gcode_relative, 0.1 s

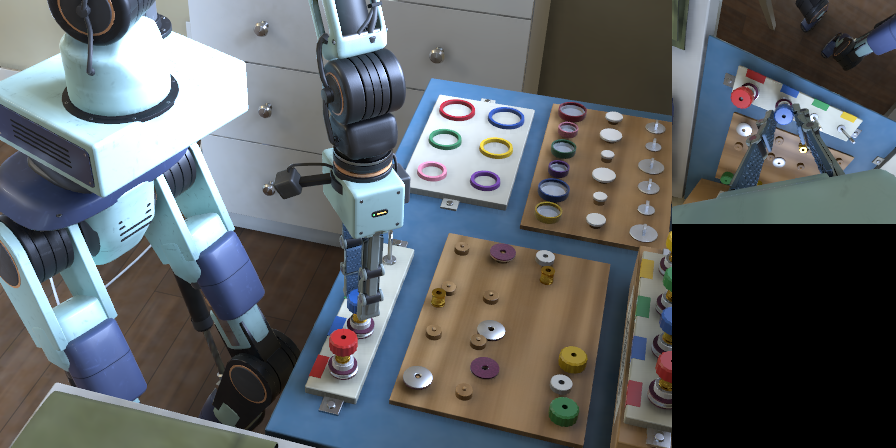R 425 3 78, 1 1 -100, -87 50 0, 30. Base. Camera 949 -699 873, -49 61 -62, 78 63 0

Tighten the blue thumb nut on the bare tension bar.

G91 G1 X-0.7 Y-0.7 Z0.0 A0.0 B-0.1 C-11.4 S20.7
